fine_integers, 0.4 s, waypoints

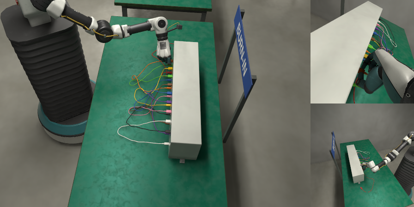R 548 -490 112, 25 -12 -96, -51 -86 -2, 4, tips 18 32 108, 18 58 109, 6 45 62, -10 43 55, -22 42 50. Base. Camera -98 -1458 1344, 29 50 -82, 88 -46 3
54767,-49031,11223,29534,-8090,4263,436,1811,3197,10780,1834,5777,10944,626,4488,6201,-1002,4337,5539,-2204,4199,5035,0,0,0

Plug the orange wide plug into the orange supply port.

54671,-49031,11141,29528,-8212,4340,1400,1752,2341,10796,1713,6729,10852,625,4439,6446,-1008,4248,5724,-2185,4099,5236,7,31,-1
